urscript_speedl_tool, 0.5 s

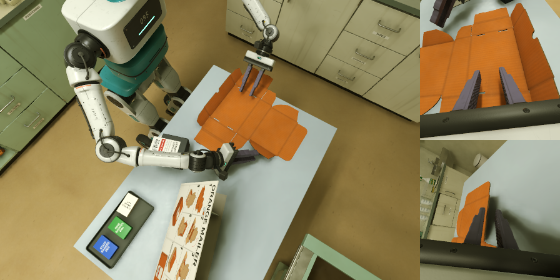R 167 911 276, 86 46 23, -33 83 -44, 22. L 156 915 586, -36 62 -69, -85 9 52, 40. Base. Camera 955, -1 93 35, 100 1 0

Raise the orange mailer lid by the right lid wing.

speedl(in_tool([-0.015, -0.012, 0.070, 0.03, 0.00, -0.03]), a=5) # right
rq_move(211) # right
speedl(in_tool([-0.063, 0.046, 0.028, -0.17, 0.10, -0.04]), a=5) # left
rq_move(175) # left
set_base([0.000, 0.000, 0.000])
